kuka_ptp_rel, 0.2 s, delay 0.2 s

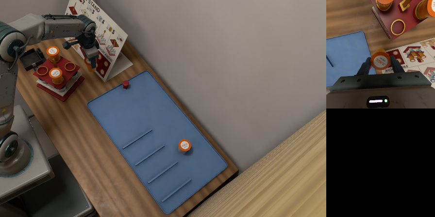R joints -38 29 -14 98 8 54 22, 521 240 206, 0 0 -100, 1 100 0, 56. Torso joints 542. Base. Camera 262 -564 1330, 33 34 -88, 84 -52 12

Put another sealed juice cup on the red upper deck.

PTP_REL {A1 -3.73, A2 -1.83, A3 0.63, A4 1.45, A5 -0.77, A6 0.25, A7 4.61}
GRIP(45.6)
